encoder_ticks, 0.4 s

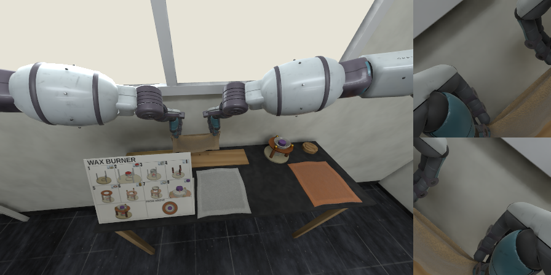R joints 123 44 -116 119 57 -58 76, 671 -89 266, 1 0 -100, 98 20 1, 2, tips 23 50 152, 30 72 154, 6 72 153. L joints 123 44 -116 119 57 -58 76, 669 92 266, 0 0 -100, -98 20 0, 0, tips 22 -51 152, 29 -73 154, 6 -70 153. Torso joints 530. Base. Head -5 42. Camera 160 -6 692, 74 -7 -67, -9 -100 0
3450,2548,728,3398,2695,1392,2912,2,23,50,152,30,72,154,6,72,153,3450,2551,728,3401,2696,1389,2917,0,22,-51,152,29,-73,154,6,-70,153,530,0,0,2048,1991,2526

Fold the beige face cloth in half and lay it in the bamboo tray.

3450,2548,727,3398,2695,1393,2911,0,24,68,144,29,57,148,6,68,151,3450,2550,728,3401,2697,1389,2917,0,25,-71,144,29,-56,148,6,-65,151,530,1,69,2047,1991,2526
